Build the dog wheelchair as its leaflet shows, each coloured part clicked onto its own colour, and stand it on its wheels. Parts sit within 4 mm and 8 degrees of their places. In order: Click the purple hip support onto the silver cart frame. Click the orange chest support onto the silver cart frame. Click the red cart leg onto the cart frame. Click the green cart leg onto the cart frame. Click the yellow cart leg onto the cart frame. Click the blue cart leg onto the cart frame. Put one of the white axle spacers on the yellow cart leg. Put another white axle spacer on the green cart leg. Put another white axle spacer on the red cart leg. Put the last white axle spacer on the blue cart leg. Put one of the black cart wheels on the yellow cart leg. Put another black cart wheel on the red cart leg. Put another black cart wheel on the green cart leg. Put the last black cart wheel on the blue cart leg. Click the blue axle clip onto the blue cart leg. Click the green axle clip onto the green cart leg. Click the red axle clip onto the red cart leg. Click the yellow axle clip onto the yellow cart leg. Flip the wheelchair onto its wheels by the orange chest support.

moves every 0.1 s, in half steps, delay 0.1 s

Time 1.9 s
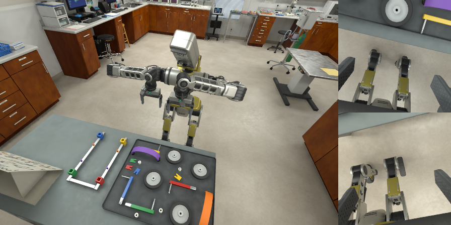C542 R478661448500600501403500526110e416619482 L520643408500600500403500525110e590605413

hold
R500496500 L500496500
R500482500e500482500 L500482500e500482500
R500466500e500464500 L500466500e500464500
R500454500e500456500 L500454500e500456500
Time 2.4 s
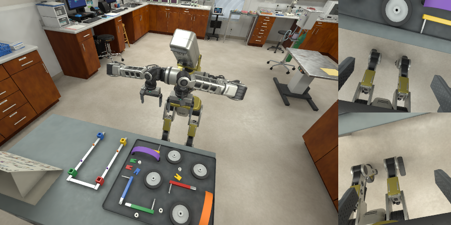C542 R478656448500600501403500526110e416615482 L520639408500600500403500525110e590601413

R500448500e500454500 L500448500e499454502
R500450500e500456500 L500450500e499454502
R500458500e500458500 L500458500e500458500
R500462500e500460500 L500462500e500460500
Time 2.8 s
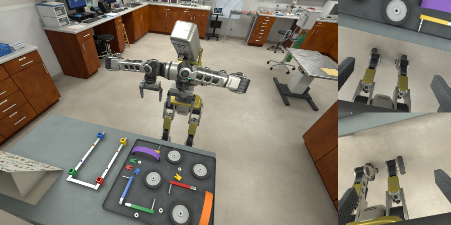C542 R478646448500600501403500526110e416605482 L520628408500600500403500525110e590591413

R500462500e500460500 L500462500e500462500
R500466500e500462500 L500466500e501464498
R500478500e497470501 L500478500e502472497
L500494500e501486498
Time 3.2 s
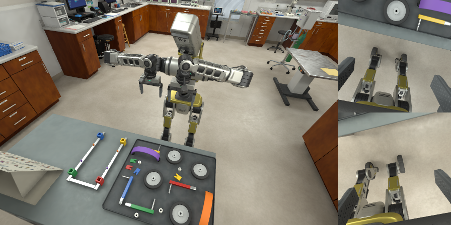C542 R478639448500600500403500526110e416597482 L520621408500600500403500525110e590584413

hold
hold
hold
hold
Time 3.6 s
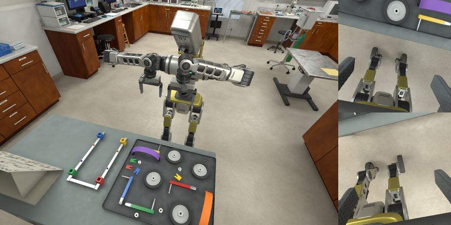C542 R478639448500600501403500526110e416597482 L520621408500600500403500525110e590583413

L516498505
L537500512
L566500519
L586500525
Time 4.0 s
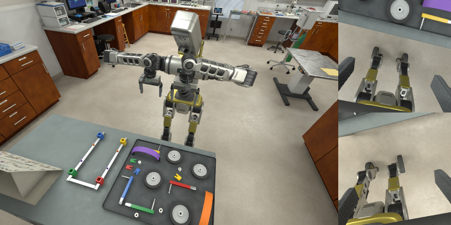C542 R478639448500600501403500526110e416597482 L528621410500600500403500525110e598584413

L598498530
L599498531
L599500531e595510530
L601500532
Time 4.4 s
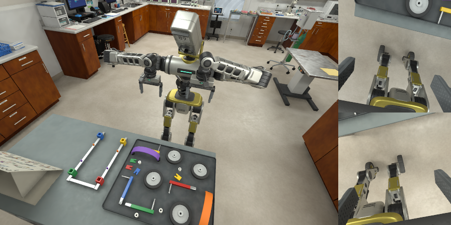C542 R478639448500600501403500526110e416597482 L549621417499600499403500525110e619587417

L601500532
L599500531
L589500529
L576500525
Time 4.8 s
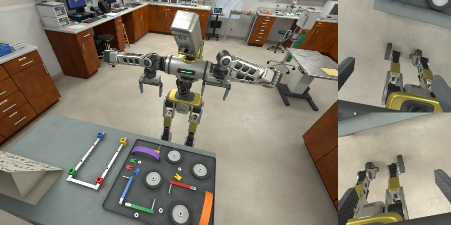C542 R478639448500600501403500526110e416597482 L570621424499600499403499525110e638592427

L564500520
L552498515
L530498510
L509500504
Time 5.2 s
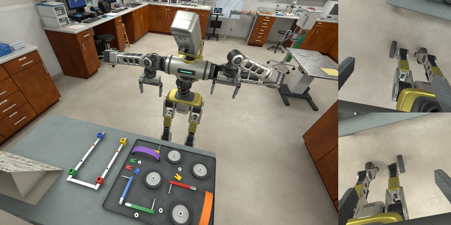C542 R478639448500600501403500526110e416597482 L581621427499600500403500525110e647597434

hold
hold
R500508488500508500460
R498520473500518500460
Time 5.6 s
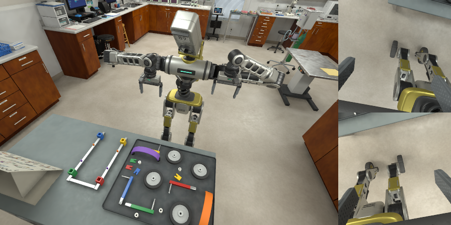C542 R478639447500600501404500528093e416597482 L581621427500600500403500525110e646597434

R495536449500536500467
R494550427500550500500
R493562412500560500500
R492570405498566499500
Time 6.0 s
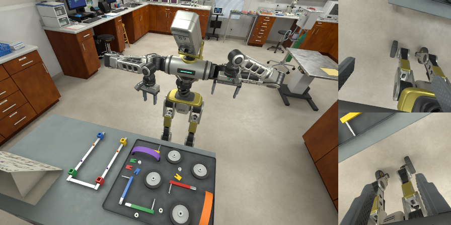C542 R477650433500600501419500559060e419601474 L581621427500600500403500525110e646597434

R492574402497568501500e524522451
R492574402499568502500e532518447
R491574399499568502500
R490576401497568501500
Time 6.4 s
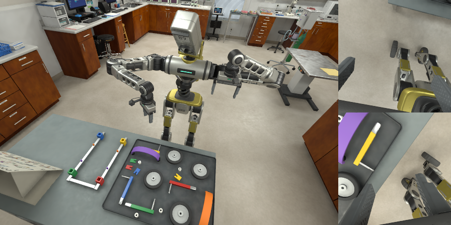C542 R475666411500600501459499591060e425606463 L581621427500600500403500525110e646597434

R492576402497568501500
R492578405498566499500
R494576413498560499500
R493570426497552501500
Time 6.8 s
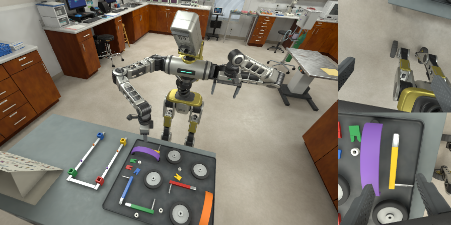C542 R474683391500600501506499600060e436615451 L581621427500600500403500525110e646597434

R495552449497534501500
R498536473497518501500
R500518488497508501500
hold
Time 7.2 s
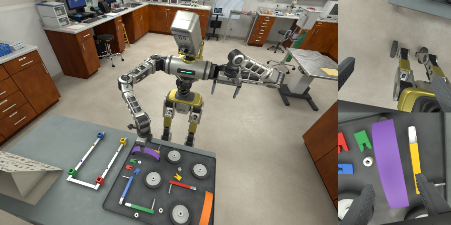C542 R473691384500600500524500597060e442620447 L581621427500600500403500525110e646597434

hold
hold
R496508500500502500500
R496520500
R498532499
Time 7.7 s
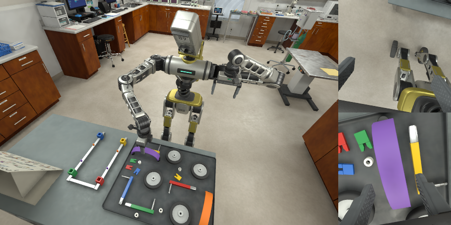C542 R472692384500600500525500597060e442621447 L581621427500600500403500525110e646597434

R500534500
R500530500
R498520499
R500510500
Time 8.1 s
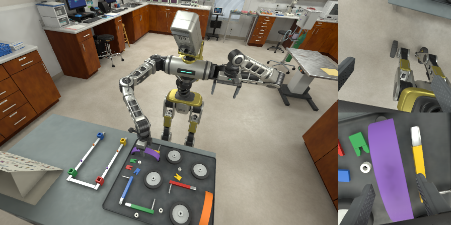C542 R472699384500600500525500597060e443624447 L581621427500600500403500525110e646597434

hold
hold
R500500500500500500460
R500500500500502500460
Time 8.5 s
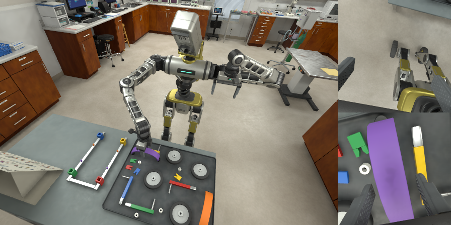C542 R472700384500600500525500597051e443625447 L581621427500600500403500525110e646597434

R500500500500502500460
R500500500500500500490
R500500500500498500490
R500500500500500500490
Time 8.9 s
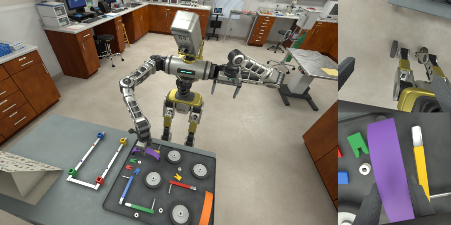C542 R472700384500600500525500597035e443625447 L581621427500600500403500525110e646597434

hold
hold
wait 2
R500486500
R499472502
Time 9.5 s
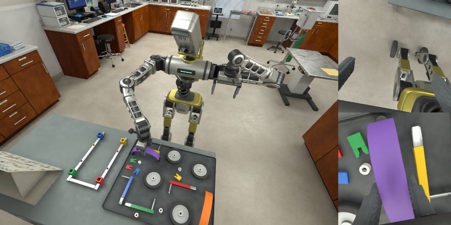C542 R472700384500600500525500597035e443624447 L581621427500600500403500525110e646597434

R492454509
R480442523501504498500
R456446550501508498500
R432458575501510498500
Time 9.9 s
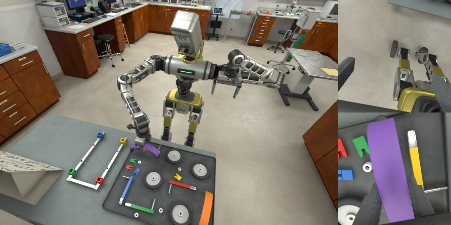C542 R469689388500600500527500596035e435618452 L581621427500600500403500525110e646597434

R421468589501512498500e417472584
R420474591503514499500e430474590
R420476591503514499500
R420478591504514498500
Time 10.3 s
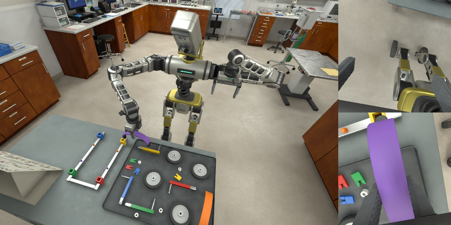C542 R452682407501600500536499593035e418613473 L581621427500600500403500525110e646597434

R417480592504514498500
R418480590503512499500
R426480585503512499500
R434480576503512499500
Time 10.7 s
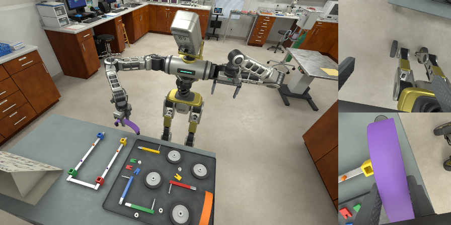C542 R433677429503600502546497589035e410613496 L581621427500600500403500525110e646597434

R453484555503508499500
R472490532
R487494513502502501500
hold
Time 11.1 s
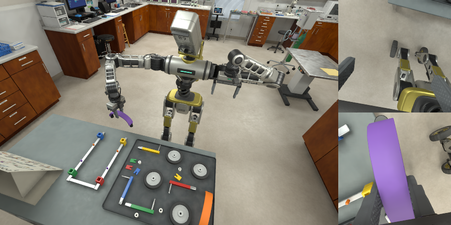C542 R426675437503600503549496587035e409613506 L581621427500600500403500525110e646597434

hold
hold
B500500503
B500500512
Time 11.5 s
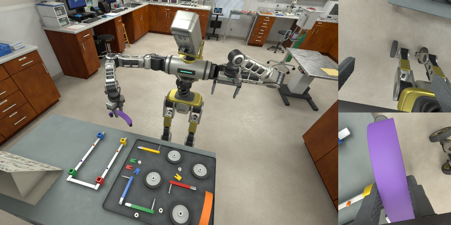C542 R426675437503600503549496587035e409613505 L582621427500600500403500525110e647597435

B500500526
B500500540
R501500498 B500500551
R501500498 L502500501 B500500560
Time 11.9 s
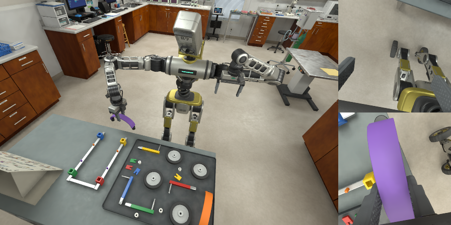C542 R434675424502600503540496592035e410613490 L590621432500600500401500514110e654597447

L502500501 B500500567
R503500499 B500500572
B500500574
B500500574
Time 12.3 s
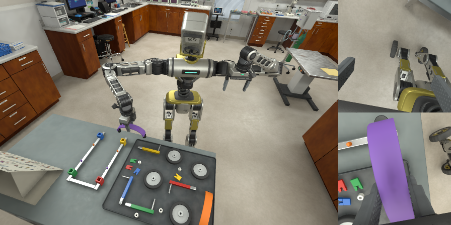C542 R455675403502600504519496598035e417613463 L605621445500600500400500493110e664597473

B500500570
B500500564
B500500556
B500500546
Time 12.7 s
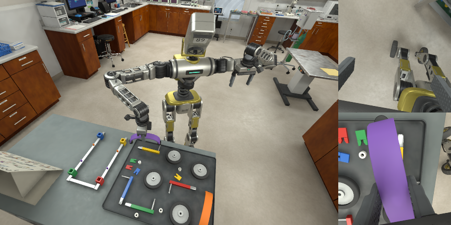C542 R479675387501600504498496600035e428613439 L617621460500600500404500472110e669597498

R497498501 B500500534
B500500521
L498500499 B501500508
R497500501 B510500501
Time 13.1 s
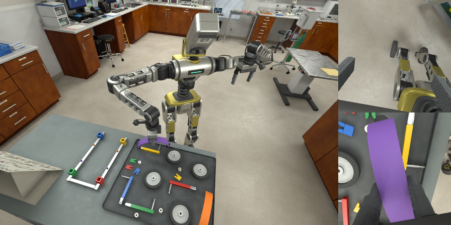C542 R485675384501600504492496600035e433613431 L619621464500600500406500466110e669597507

L499500497 B524500499
B539500500
B549500501
B555500501
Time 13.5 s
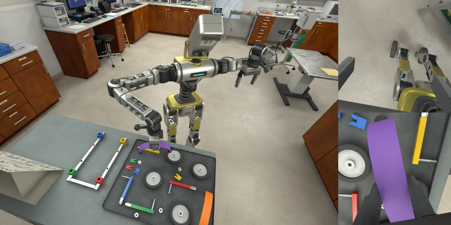C542 R490675370501600504492496600035e437613418 L624621450500600500406500466110e674597493

B555500501
B550500500
B539500500
B525500500
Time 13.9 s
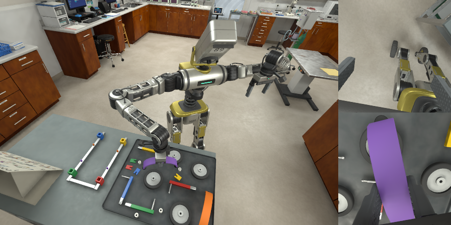C542 R498675349500600504492496600035e445613397 L632621429500600500406500466110e681597472

B510500499
B501500490
B498500475
B499500466
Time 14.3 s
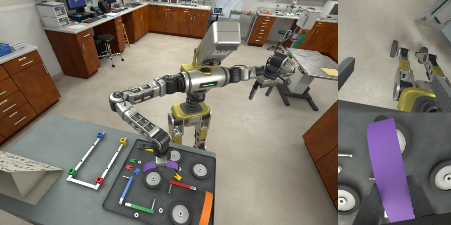C542 R494674350501600504495496600035e443613398 L631621425500600500405500470110e682597465

R498502499 B500500469
B501500483
R502498501
R503498499
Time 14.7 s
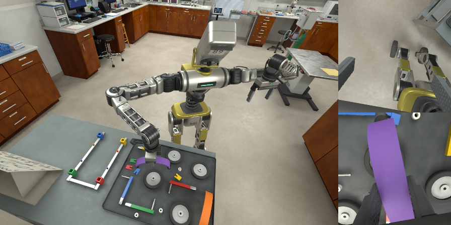C542 R487675353501600504502496600035e439613405 L628621420500600500403500475110e681597458

hold
hold
hold
R484498502500502500500
R462498507
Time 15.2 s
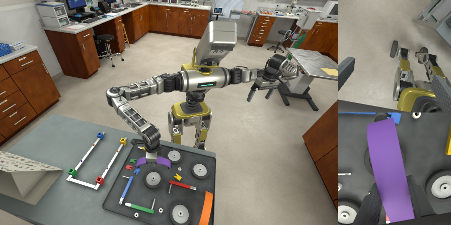C542 R486675353501600504502496600035e439613405 L628621420500600500403500475110e681597458

R430498512500506500500
R402498515499508502500
R384498518497510501500
R375496520497510501500
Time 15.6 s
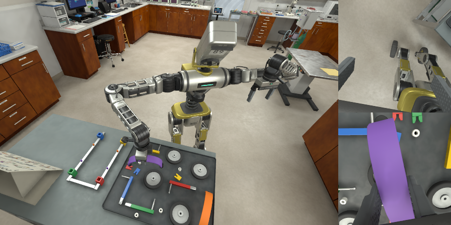C542 R470674355501600503506497600035e433614418 L628621420500600500403500475110e681597458

R370498521499510502500
R370500521499510502500
R373500520499510502500
R373500520499512502500e496506536
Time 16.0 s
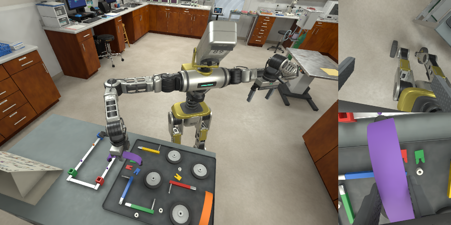C542 R442674360501600502514498599035e429615431 L628621420500600500403500475110e682597458

R373504520499512502500e498508522
R373506520499510502500e499506513
R381510518498508503500e501504503
R394514517498508503500
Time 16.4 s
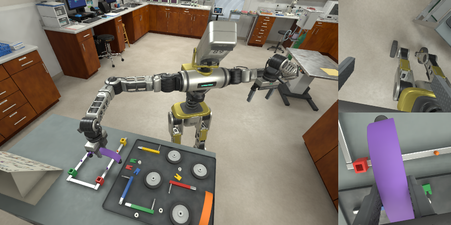C542 R411675365501600500523500597035e429617435 L628621420500600500403500475110e681597458

R424518511499506502500
R457518503501504503500
R484510499
R496502500500500500500
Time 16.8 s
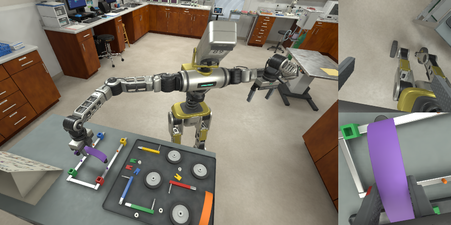C542 R400679367500600500526500597035e429616432 L628621420500600500403500475110e681597458

R500500500
hold
hold
hold
hold
